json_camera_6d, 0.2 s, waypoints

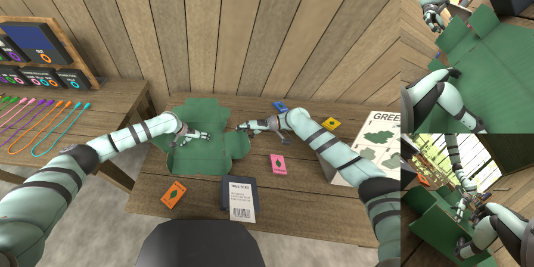R 180 5 586, -49 48 73, -86 -38 -33, 29, tips 13 11 91, 13 67 92, 5 37 63. L -26 50 667, 2 60 80, -97 20 -12, 81, tips 15 31 89, 18 -110 90, 4 -111 91. Base. Head 0 44. Camera 558, 0 -61 -79
{"right": {"position": [0.180, 0.005, 0.586], "rotation": [-0.120, 0.789, -0.602, -0.863, -0.382, -0.329], "gripper": 0.029, "thumb": [0.013, 0.011, 0.091], "index": [0.013, 0.067, 0.092], "middle": [0.005, 0.037, 0.063]}, "left": {"position": [-0.026, 0.050, 0.667], "rotation": [0.231, 0.778, -0.584, -0.973, 0.196, -0.124], "gripper": 0.081, "thumb": [0.015, 0.031, 0.089], "index": [0.018, -0.110, 0.090], "middle": [0.004, -0.111, 0.091]}, "base": [0.000, 0.000, 0.000], "head": [0.001, 0.766]}

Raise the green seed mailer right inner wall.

{"right": {"position": [0.160, -0.010, 0.569], "rotation": [-0.119, 0.788, -0.604, -0.862, -0.384, -0.331], "gripper": 0.029, "thumb": [0.013, 0.012, 0.091], "index": [0.012, 0.067, 0.091], "middle": [0.005, 0.037, 0.063]}, "left": {"position": [-0.027, 0.058, 0.675], "rotation": [0.233, 0.772, -0.591, -0.972, 0.173, -0.157], "gripper": 0.081, "thumb": [0.016, 0.031, 0.090], "index": [0.018, -0.110, 0.090], "middle": [0.003, -0.099, 0.098]}, "base": [0.000, 0.000, 0.000], "head": [0.000, 0.766]}
